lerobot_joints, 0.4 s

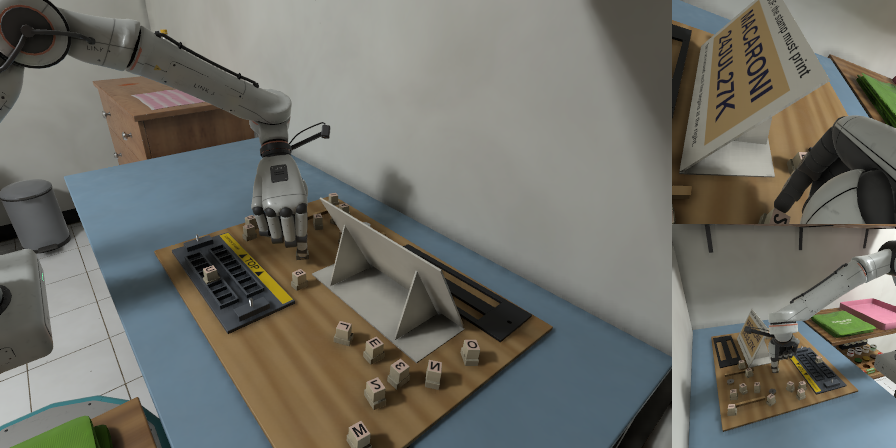R joints 2 37 83 -64 91 106, 661 -168 42, 10 -6 -99, -49 -87 0, 13, tips 22 40 176, 22 88 178, 9 61 105, -14 57 94, -31 56 85. Torso joints 424. Base. Camera 295 -806 511, 51 71 -49, 81 -58 0
{"j1.pos": 2.4, "j2.pos": 37.3, "j3.pos": 82.9, "j4.pos": -63.7, "j5.pos": 90.8, "j6.pos": 106.5, "grip.pos": 10, "thumb_x.pos": 21.6, "thumb_y.pos": 40.5, "thumb_z.pos": 176.4, "index_x.pos": 21.7, "index_y.pos": 88.3, "index_z.pos": 178.3, "middle_x.pos": 9.0, "middle_y.pos": 61.4, "middle_z.pos": 105.3, "ring_x.pos": -14.3, "ring_y.pos": 57.4, "ring_z.pos": 93.7, "little_x.pos": -30.6, "little_y.pos": 55.6, "little_z.pos": 84.8, "t1.pos": 424.4, "forward.pos": 0.0, "left.pos": 0.0, "turn_left.pos": 0.0}

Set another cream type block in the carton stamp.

{"j1.pos": 2.4, "j2.pos": 37.3, "j3.pos": 82.9, "j4.pos": -63.7, "j5.pos": 90.7, "j6.pos": 106.4, "grip.pos": 3, "thumb_x.pos": 21.7, "thumb_y.pos": 47.2, "thumb_z.pos": 176.4, "index_x.pos": 23.1, "index_y.pos": 80.6, "index_z.pos": 178.2, "middle_x.pos": 8.9, "middle_y.pos": 61.4, "middle_z.pos": 106.0, "ring_x.pos": -14.4, "ring_y.pos": 57.5, "ring_z.pos": 93.2, "little_x.pos": -30.2, "little_y.pos": 55.7, "little_z.pos": 85.0, "t1.pos": 424.4, "forward.pos": 0.0, "left.pos": 0.0, "turn_left.pos": 0.0}
